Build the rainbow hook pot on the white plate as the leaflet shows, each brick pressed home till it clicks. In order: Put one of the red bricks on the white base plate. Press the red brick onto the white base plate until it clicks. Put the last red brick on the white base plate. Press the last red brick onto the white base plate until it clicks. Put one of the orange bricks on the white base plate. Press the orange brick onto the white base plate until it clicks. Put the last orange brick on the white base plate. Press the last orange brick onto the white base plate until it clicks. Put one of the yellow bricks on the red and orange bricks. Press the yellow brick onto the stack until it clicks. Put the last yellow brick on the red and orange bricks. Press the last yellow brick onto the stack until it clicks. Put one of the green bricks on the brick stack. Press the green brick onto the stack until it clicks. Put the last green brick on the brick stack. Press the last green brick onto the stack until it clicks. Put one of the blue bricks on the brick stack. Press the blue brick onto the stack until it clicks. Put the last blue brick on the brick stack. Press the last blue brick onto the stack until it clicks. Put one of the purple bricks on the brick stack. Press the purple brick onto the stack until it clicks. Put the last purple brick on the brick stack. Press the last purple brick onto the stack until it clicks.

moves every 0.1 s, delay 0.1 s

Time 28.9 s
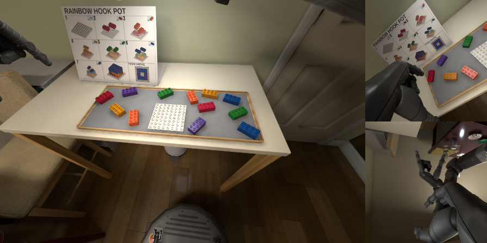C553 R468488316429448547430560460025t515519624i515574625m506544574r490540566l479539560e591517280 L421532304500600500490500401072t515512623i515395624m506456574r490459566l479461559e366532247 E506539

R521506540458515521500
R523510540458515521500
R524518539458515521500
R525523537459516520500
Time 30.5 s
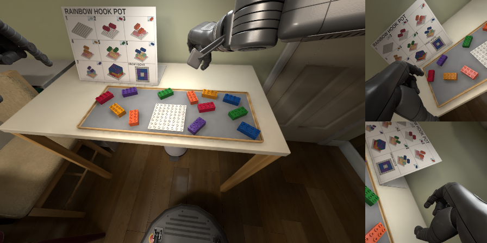C553 R511553349501591541449465579025t515519624i515575625m506544574r490540566l479539560e587497267 L421532304500600500490500401072t515512623i515395624m506456574r490459566l479461559e365532247 E506539

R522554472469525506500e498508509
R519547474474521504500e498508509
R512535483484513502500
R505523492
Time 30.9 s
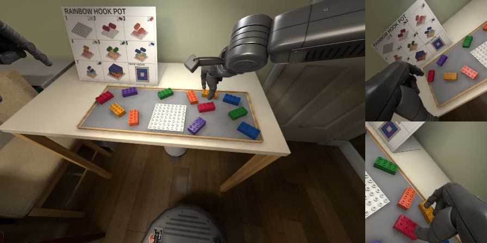C553 R519574338500600503480497598025t515519624i515575625m506544574r490540566l479539560e587500270 L421532304500600500490500401072t515512623i515395624m506456574r490459566l479461559e365532248 E506539

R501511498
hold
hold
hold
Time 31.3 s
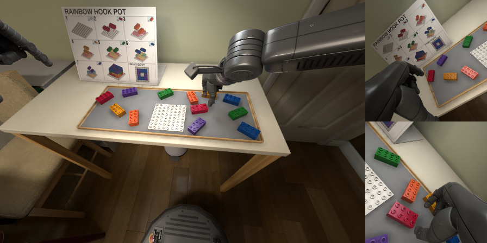C553 R520579337500600500482500598025t515519624i515575625m506544574r490540566l479539560e587502272 L421532304500600500490500401072t515512623i515395624m506456574r490459566l479461559e365532247 E506539

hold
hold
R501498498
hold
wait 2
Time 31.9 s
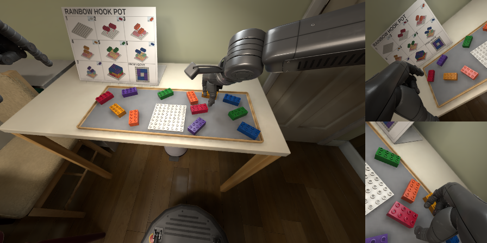C553 R520578337500600500481500598025t515519624i515575625m506544574r490540566l479539560e587501272 L421532304500600500490500401072t515512623i515395624m506456574r490459566l479461559e365532247 E506539

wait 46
R493497496
R485496493
R481502492
R485509494
R492509496
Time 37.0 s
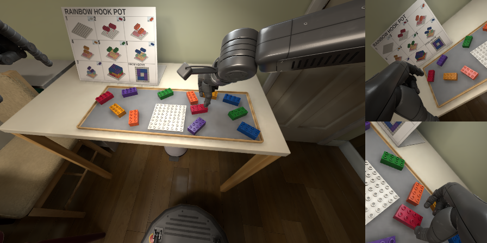C553 R515578335500600500481500598025t515519624i515575625m506544574r490540566l479539560e584501273 L421532304500600500490500401072t515512623i515395624m506456574r490459566l479461559e365532247 E506539

R498503498500501500500
hold
hold
hold
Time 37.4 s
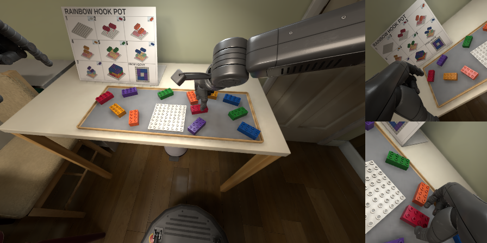C553 R513581334500600500482500598025t515519624i515575625m506544574r490540566l479539560e582501274 L421532304500600500490500401072t515512623i515395624m506456574r490459566l479461559e365532247 E506539

hold
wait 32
R501505499
R500510498
R500513498e496503504
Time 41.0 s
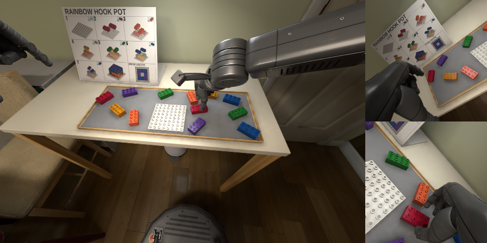C553 R513582334500600500482500598025t515519624i515575625m506544574r490540566l479539560e582501275 L421532304500600500490500401072t515512623i515395624m506456574r490459566l479461559e366532248 E506539

R501511499e496503504
R501509499e497502503
R501506499
hold
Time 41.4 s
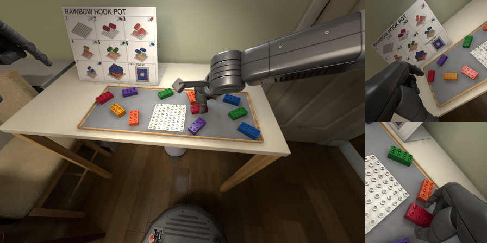C553 R513586334500600500482500598025t515519624i515575625m506544574r490540566l479539560e581503276 L421532304500600500489500401072t515512623i515395624m506456574r490459566l479461559e366532247 E506539

hold
hold
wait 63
Rt500505500i500495500 L499504508500499500500t500495502i500511502
R500500500 L497510519500496500500t500489502i500517502
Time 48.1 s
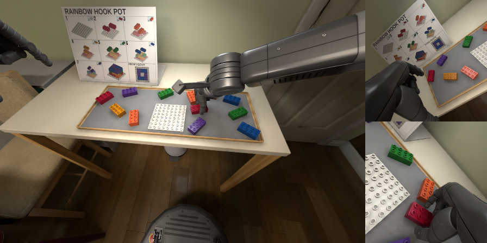C553 R513587334500600500482500598025t515519624i515574625m506544574r490540566l479539560e580503276 L421532304500600500490500401072t515512623i515395624m506456574r490459566l479461559e366532247 E506539

Rt500505500i500495500 L494520533500488500500t500489501i500516501
Rt500504500i500495500 L492526543500479500500t500488500i500511500
Rt500504500i500495500 L490533549500472500500t500490500i500511500
R501497499t499500500i500497500 L490536551501469501500t500489500i500512500
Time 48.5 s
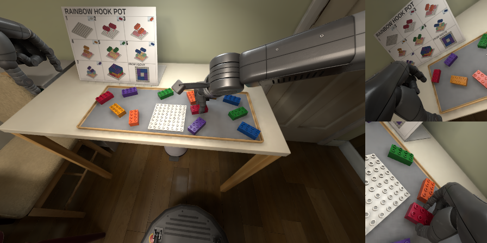C553 R512587334500600500482500598017t515524625i515569626m506544574r490540566l479539560e580503277 L418540318501600499508499400048t515498625i515414626m506456574r490459566l479461559e366532251 E506539

R499490499t500505499i500494499r500500499 L490539549501468501500t500489500
R493482498500501500500t500512497i501489497m500500497r500500497l500500498 L491541547501467501500t500490500i500505500
R477478498500508500500t502517495i502485495l501500497 L492544544501467500500t500491500
R461480498500514500500m500500497r500500497e463498511 L492546542501468501500t500499499i501506499e520497534
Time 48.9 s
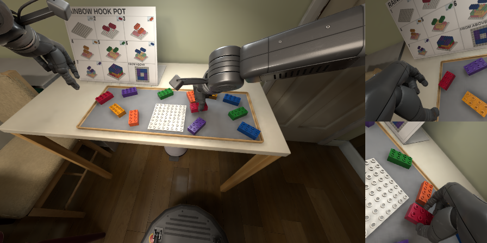C553 R511583334500600500483500599015t515525624i515567625m506544573r490540564l479539558e580502276 L414556337500600499549499413030t515485625i515425626m506456574r490459566l479461559e371531261 E506539

R449487498500519500500t501517496i502484496m500500497r500500497l501501497e453510521 L492550538501471501500t500501500i500501500e522500532
R449496499500519500500t501516496i502484496m500500497r500500497e450515521 L493549531501475501500t500501500e520504530
R461505498500514500500m500500497r500500497l500500498e455511514 L497540521501483500500t500494500i500504500m500500499r500500499e514507522
R476510498501507500500m500500497r500500497l500500498 L499528512501491500500t500497500i500499500m500501500r500501500
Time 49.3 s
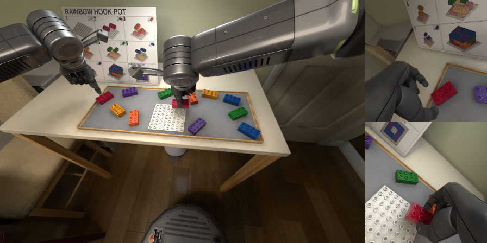C553 R492579334500600499507500600014t515526624i515567625m506544569r490540561l479540555e564504281 L411576351500600499577500436029t515485624i515426626m506456574r490459566l479461559e378531273 E506539

R491507498 L500513504t500498500m500500501
R498502499m500500497r500501497l500501498 L501504500m500500501
R501499499500500501500
Rm500500497l500501498
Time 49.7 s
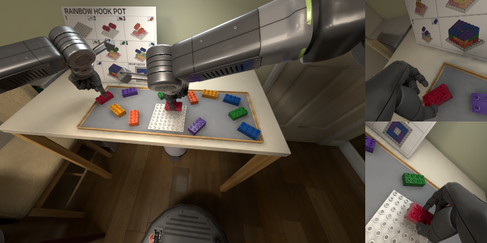C553 R488582334500600500511500599014t515526624i515567625m507544565r490540558l479540553e556505283 L411581353500600500580500440026t515481624i515426626m506456575r490460566l479461559e380533276 E506539

hold
Rm500501498r500501499l500501499
hold
L501497498
Rr499502499
L501497498
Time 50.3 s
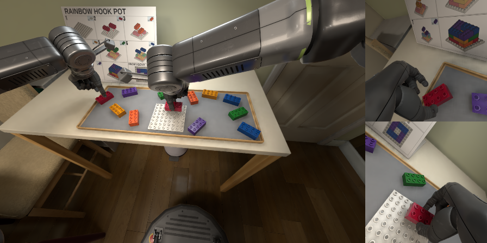C553 R488582334500600500511500599015t515526624i515567625m506545562r490542556l478541551e556505283 L411581353500600500580500440026t515481625i515426626m506456575r490460566l479461559e380533276 E506539

hold
L501498499
hold
R500500499 L502501500
R500503499501501500500 L502505500
R499504499502501500500 L502509500500501501500
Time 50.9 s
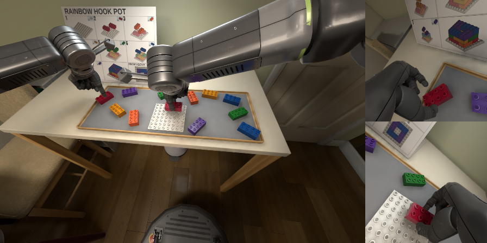C553 R488582334500600500511500599015t515526624i515567625m506545562r490543556l478541551e556505283 L411581353500600500580500440026t515481625i515426626m506456575r490460566l479461559e380533276 E506539

R500504499 L502511500
R501503499 L502510500
R501503499 L501506499
R501502499 L501503499
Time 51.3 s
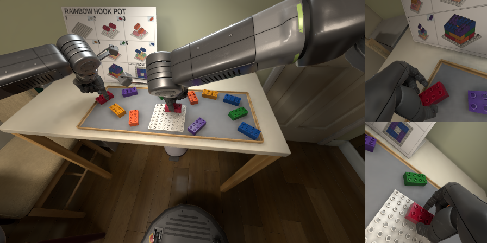C553 R488584334500600502512499599015t515526624i515567625m506545562r490543556l478541551e555506284 L412586353499600500579500439026t515481625i515426626m506456575r490460566l479461559e381534277 E506539

R501501499
R501501499
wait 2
R501504499
R501508499e500510506
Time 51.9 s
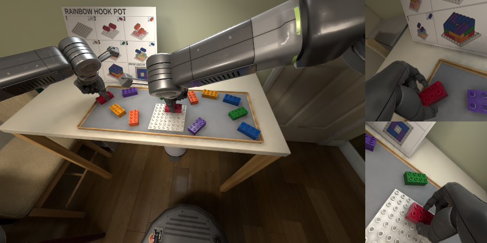C553 R488585334500600502512498599015t515526624i515567625m506545562r490543556l478541551e555507284 L412587353499600500579500439026t515481625i515426626m506456575r490460566l479461559e381535277 E506539

R501511499e502514508
R501515499e502518510
R501516499
R501513499
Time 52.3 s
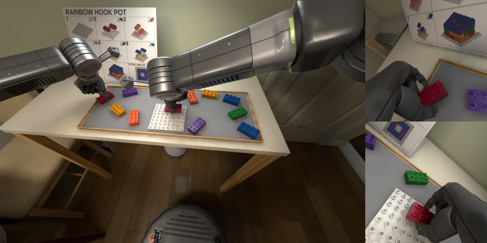C553 R487587335500600502512498599015t514526624i515567625m507545562r490543556l478541551e556510286 L412587354499600500579500439026t515481625i515426626m506456575r490460566l479461559e381535278 E506539

R501514499
L500499500
hold
R502514499
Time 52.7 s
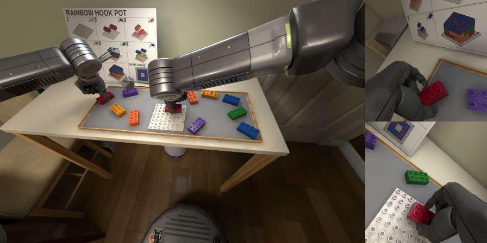C553 R487587335499600502512498599015t514526624i515567625m507545562r490543556l478541551e556511288 L411587354499600500579500439026t515481625i515426626m506456575r490460566l479461559e381535278 E506539

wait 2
R502510498
R502505498
R501500498
R501497498
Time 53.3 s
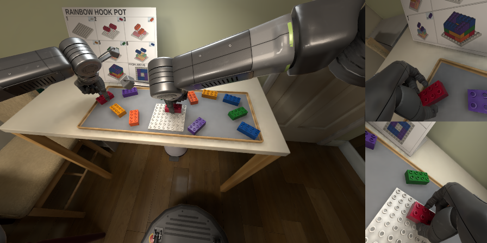C553 R487587334499600501512499599015t515526624i515567625m507545562r490543556l478541551e557511287 L411587354499600500579500439026t515481625i515426626m506456575r490460566l479461559e381535278 E506539

R501496498
hold
hold
hold
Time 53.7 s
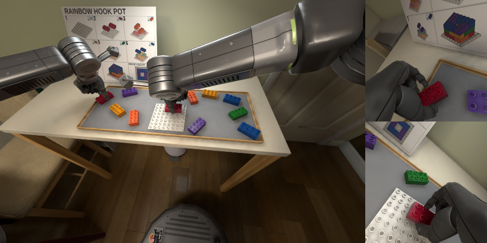C553 R488586334500600501512499599015t515526624i515567625m507545562r490543556l478541551e557510286 L411586353499600500579500439026t515481625i515426626m506456575r490460566l479461559e380534277 E506539

hold
hold
R501502499t500508498i501492498
R501504499t500501500i500499500
R501502499t500499500i500501500
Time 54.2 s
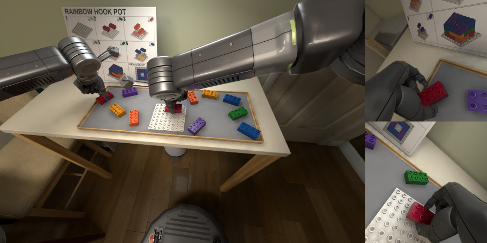C553 R488587334500600502512498599015t515526624i515567625m507545562r490543556l478541551e557510286 L411586353499600500579500439026t515481625i515426626m506456575r490460566l479461559e380535277 E506539

R501498499t500498500i500502500
R501497499t500498500i500502500
R501496499t500497500i500502500
R501494499t500495500i500505500m500499504r500498504l500500502
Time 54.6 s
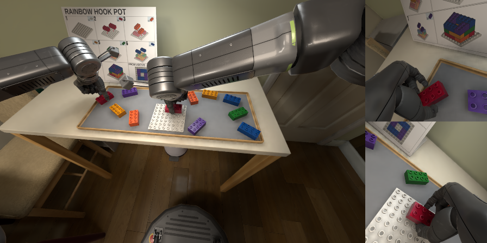C553 R488586334500600501512499599019t514523624i515570626m507545562r490543556l478541551e557511286 L411587353499600500579500439026t515481625i515426626m506456575r490460566l479461559e380535277 E506539

R501491499t500497500m500499506r500499504l500499503
R501484499m500501507r500498507l501498506e500493496
R501477500m500500506r500500504e500490494
R502480507499500500500m500500505r500500504l500500503e499493496
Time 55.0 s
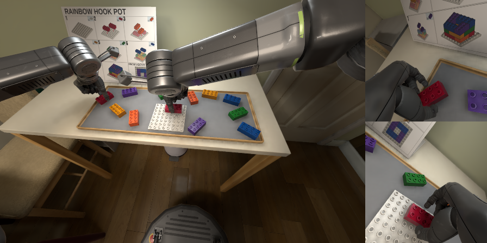C553 R488582334500600501511499599025t514520624i515575626m507544569r490541561l478540555e557509285 L411586353499600500579500439026t515481625i515426626m506456575r490460566l479461559e380534277 E506539

R503490514m500499504r500500502l500500502e499503502
R504499517t501500500r500500502
R503505514l501499502
R502507508500500500500r500499501
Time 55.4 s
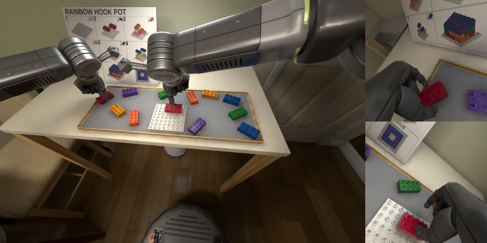C553 R488579339500600500512500599024t515520624i515575626m507543574r490541564l478539558e557508285 L411587353499600500579500439026t515481625i515426626m506456575r490460566l479461559e380535277 E506539

R501508502r500499501
R501509499
R501511499r500500501
R501512499
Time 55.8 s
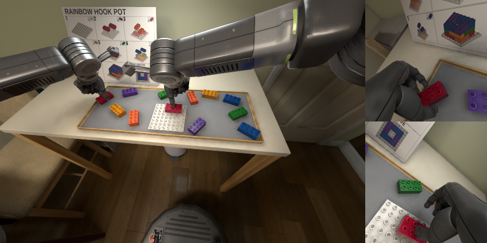C553 R489582340500600500511500599024t515520624i515575626m507543574r490540565l479539559e557511286 L411587353499600500579500439026t515481625i515426626m506456575r490460566l479461559e380535277 E506539

R501513499
R501515499
R501516499t500500501
hold
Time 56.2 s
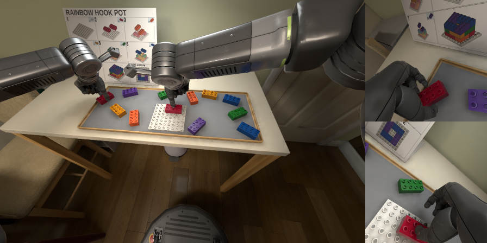C553 R488584342499600500511500599025t514520623i515575626m507543574r490541566l479539559e557513288 L411587354499600500579500439026t515481625i515426626m506456575r490460566l479461559e380535278 E506539

R502516498
Rt501499502
Rt502499502
hold
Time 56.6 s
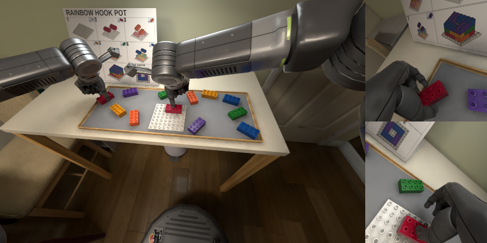C553 R488584342499600499511501599024t514520624i515575626m507543574r490541566l479539559e557513288 L411587354499600500579500439026t515481625i515426626m506456575r490460566l479461559e381535278 E506539

hold
R501506498t502498501e496498499 L501499501500500499500t500497500i500503500
R501496498e496494497 L501500501t500494500i500505500
R501490499t502497501e497492496 Li500505500
R501485498502499499500e500492496 Lt500495500i500505500
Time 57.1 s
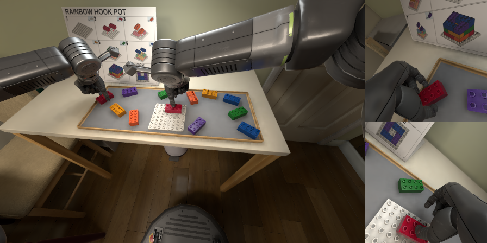C553 R488583341499600498511502599024t515520625i515575626m507543574r490541566l479539559e557512287 L411587354500600500579500439022t515479625i515428626m506456575r490460566l479461559e380535277 E506539

R505482499502493500500t500499500e509493496 Lt500496500i500505500
R509485502501485500500t499501499 L502496497t500495500i500506500
R512491507500476500500 L506491496t500495499i500505499m500500499
R512495508500469500500 L514481493500502500500t500489497i501511497m500500497r500500498l500500498
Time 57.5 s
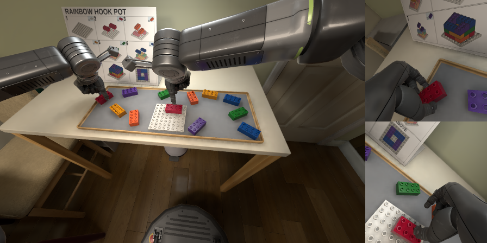C553 R490578341500600500503500600026t516518625i515575626m507543574r490541566l479539559e561509285 L412587353500600500579500439017t515475625i515431626m506456575r490460566l479461559e380535277 E506539

R511498507500465500500 L531477484500510500500t501484495i502516495r500500497
R511498505500464501500e532520502 L547479475500519500500m500500497r500500497l501500497e502490500
R510499505500464501500 L559483468500526500500t501483495i502517495m500500497r500500497e504490500
R511499506500464500500 L562488467500530500500m500500497r500500497l501499498e505490502
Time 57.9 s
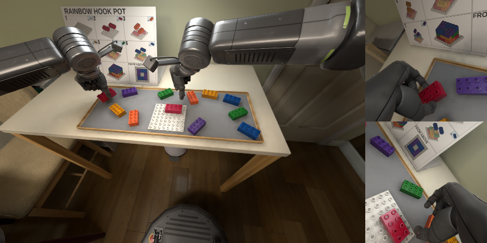C553 R494577344500600499460501591025t516519624i515575626m507543574r490541566l479539559e574516286 L422579348500600500571500430015t515474624i515433625m506456572r490460563l479461557e381532276 E506539

R511501507500464500500 L563492467500532500500m500500497r500500497l500500498e507492505
R511500507500464500500 L563494467500533500500e508493507
R510501506501464500500 L563497466499533500500m500500497r500500497l500500498e513492511
R511501505501463500500 L564501466499533500500e516494515
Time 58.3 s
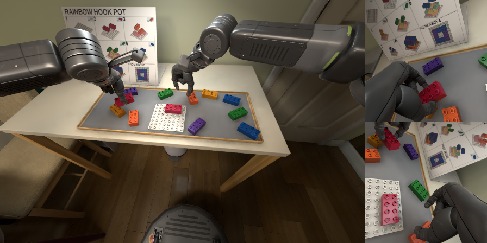C553 R497577347500600499422501563025t515519624i515575626m507543574r490541566l479539559e581527288 L446576336500600501537501407015t515474624i515433625m506456568r490461560l479460555e383528278 E506539

R511501506500463500500 L562506467499530499500m500500497r500499498l500499498e519496518
R511503506500463500500 L559511468500527499500e524498521
R509503506500463500500 L547514475500518499500m500499498r500499499l500499498e522499520
R510503505501464500500 L532514483500510499500
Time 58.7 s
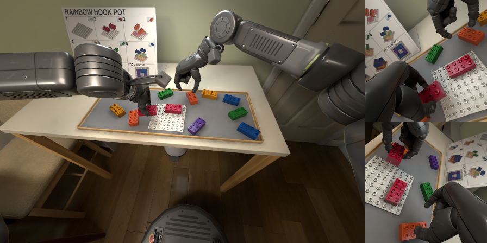C553 R501577350500600499402500519025t515519624i515575626m507543574r490541566l479539559e577537292 L469578323500600500497500400015t515474624i515433625m507456565r490460558l478459552e390526284 E506539

R511506506500469500500 L516510491m500499498r500499499l500499499
R511508507500477500500
R508507504500487500500
L500499499t501484496r499499499
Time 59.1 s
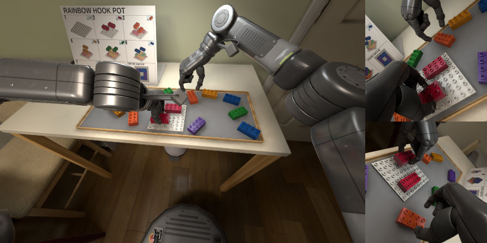C553 R505579352499600499402499478025t515519624i515575626m507543574r490541566l479539559e565541294 L478582318500600500488500401015t515474624i515433625m507455563r490459557l478458551e395526288 E506539

R502499499
hold
hold
hold
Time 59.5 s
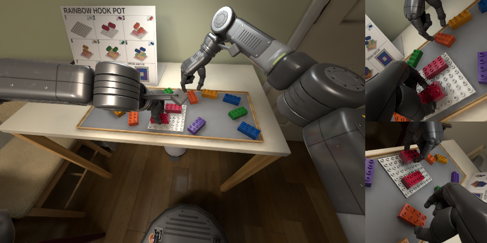C553 R506580353500600500404500473025t515519624i515575626m507543574r490541566l479539559e562542295 L477582318501600500488500401015t515474624i515433625m507455562r490458556l478458551e395526288 E506539

hold
L501500499
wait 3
R501504499 L503502499501501503500
R501509499501500500500 L504505500502503504500
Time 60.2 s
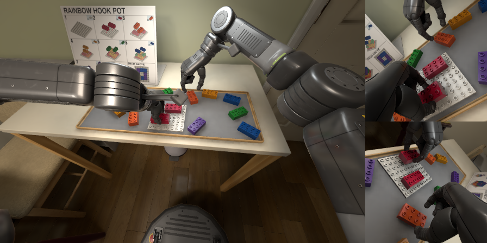C553 R506580353500600500404500474025t515519624i515575626m507543574r490541566l479539559e562542295 L478582318501600500488500401015t515474624i515433625m507455562r490458556l478458551e395526288 E506539

R501512499 L504506500
R501512499 L502504500501501502500
R501509498 L501503498500500501500
R501505498 L500502498
